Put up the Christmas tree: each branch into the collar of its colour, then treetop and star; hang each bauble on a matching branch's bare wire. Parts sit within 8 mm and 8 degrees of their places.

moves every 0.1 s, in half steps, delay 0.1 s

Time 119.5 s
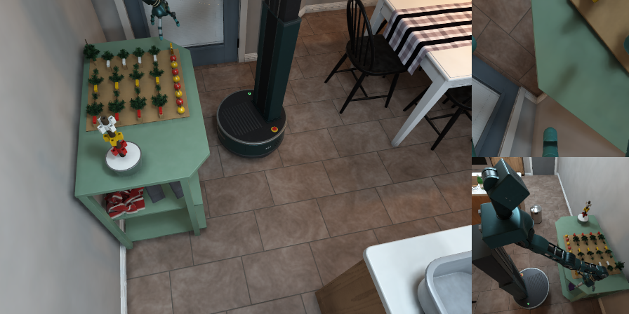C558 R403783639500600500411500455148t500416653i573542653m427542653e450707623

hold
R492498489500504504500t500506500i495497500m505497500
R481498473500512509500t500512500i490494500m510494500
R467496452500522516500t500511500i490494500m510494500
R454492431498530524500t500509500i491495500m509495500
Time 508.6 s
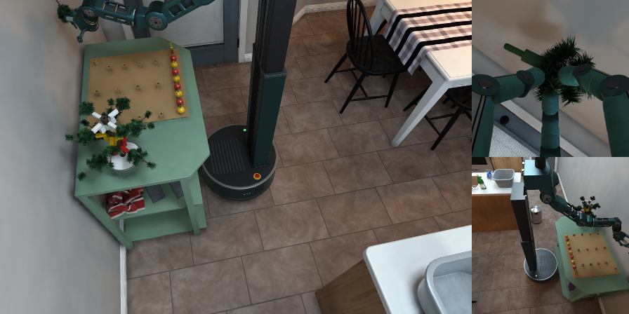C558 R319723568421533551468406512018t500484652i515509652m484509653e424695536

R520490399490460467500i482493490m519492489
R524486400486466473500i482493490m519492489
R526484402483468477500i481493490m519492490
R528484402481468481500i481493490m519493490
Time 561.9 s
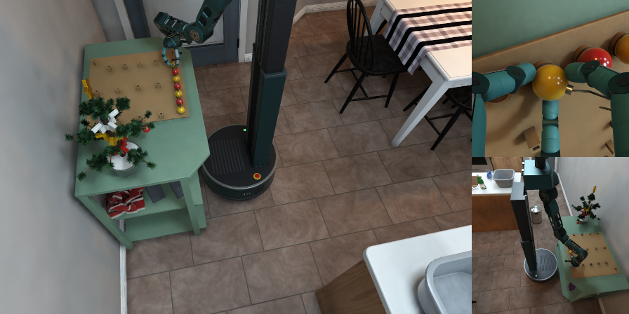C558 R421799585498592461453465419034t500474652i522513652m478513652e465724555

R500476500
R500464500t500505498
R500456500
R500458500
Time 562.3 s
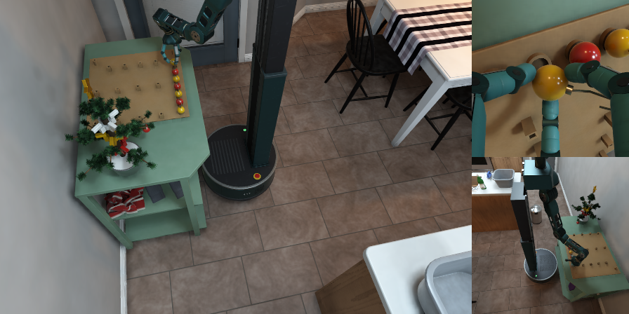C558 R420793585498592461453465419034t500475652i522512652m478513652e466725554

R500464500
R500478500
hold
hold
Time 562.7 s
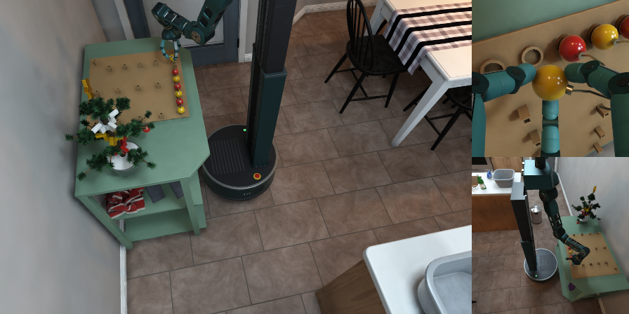C558 R421786585498592461453465419034t500475652i522512652m478513652e467725553

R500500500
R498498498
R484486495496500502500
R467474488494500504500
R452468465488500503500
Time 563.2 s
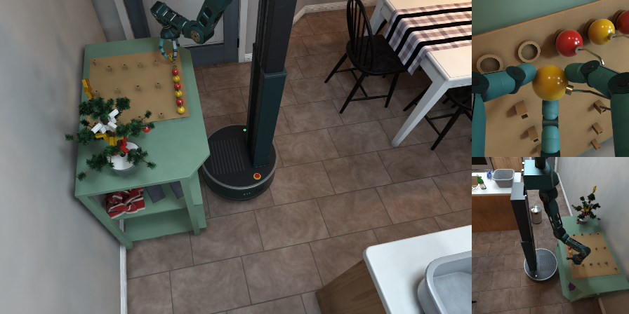C558 R418784584497591460453463420034t500475652i522512652m478513652e466725554

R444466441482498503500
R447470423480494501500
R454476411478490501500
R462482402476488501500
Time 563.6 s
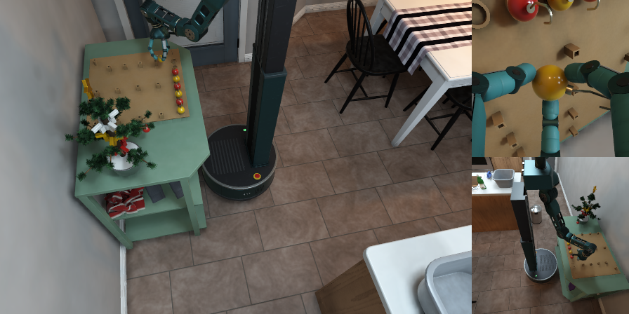C558 R407778570497586448456452424034t500475652i522512652m478513652e459722554

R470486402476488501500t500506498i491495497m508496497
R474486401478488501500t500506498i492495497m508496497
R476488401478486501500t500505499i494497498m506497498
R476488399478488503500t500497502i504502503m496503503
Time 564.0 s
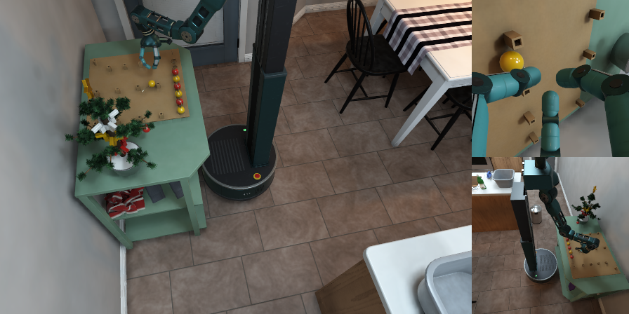C558 R400774548502576435464440429017t500481650i513507649m486508649e455721549

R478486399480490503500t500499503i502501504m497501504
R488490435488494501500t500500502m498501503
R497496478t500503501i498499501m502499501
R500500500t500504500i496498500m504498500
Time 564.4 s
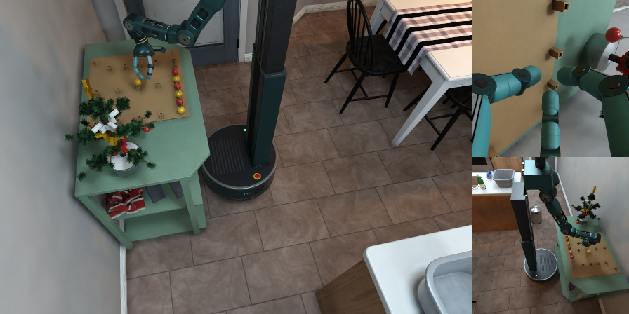C558 R397772530506568427469432434020t500481652i515508653m484509652e452720544

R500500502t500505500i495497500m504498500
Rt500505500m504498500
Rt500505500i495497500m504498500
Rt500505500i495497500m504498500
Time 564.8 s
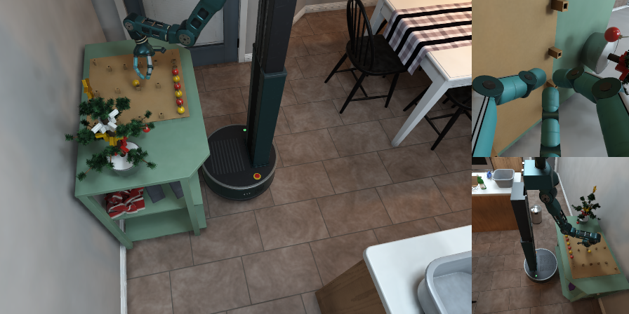C558 R397772530505568427469431434009t500487652i510506653m488507652e452720544

Rt500505500i495497500m504498500
R502500502t500498500i502501500m499500500
R507500518498502500500t500491500i509505499m493504500
R512502539498504502500t500486500i514508499m488507500
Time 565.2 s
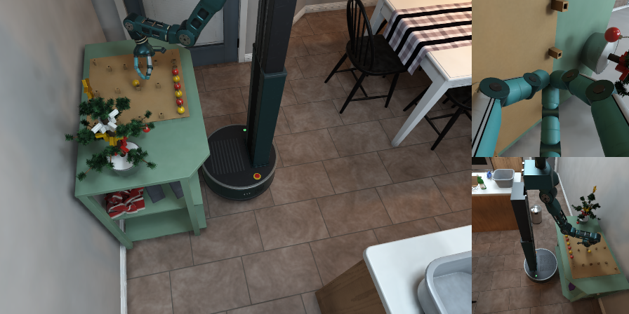C558 R397772531505568427469431434004t500489653i508504653m490506652e452720544

R522504567496508504500t500484500i517510500m485509500
R531506588494512506500t500483500i517510500m484509500
R538508598496514508500t500487500i513507500m488507500
R538506600499516510500
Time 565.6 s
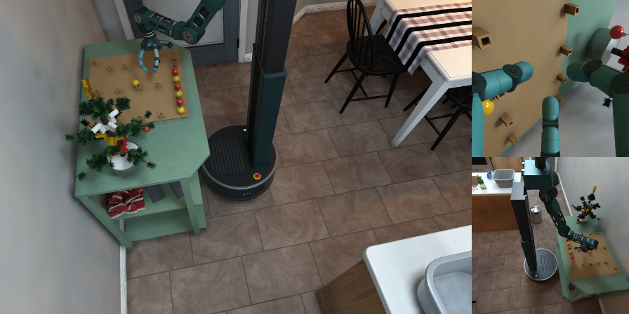C558 R402773547497565424467428439044t500469653i526515652m474515652e456722550

R540506600501518512500
R546508597503520512500
R552510589502524508500
R555512579500526504500
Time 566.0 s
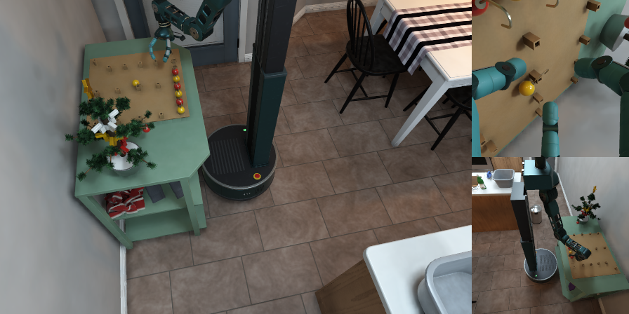C558 R411774568481565426465425444055t500464653i531518652m469518652e465723557

R548512559500522500500
R534508538500516498500
R519504519500510498500
R506502506
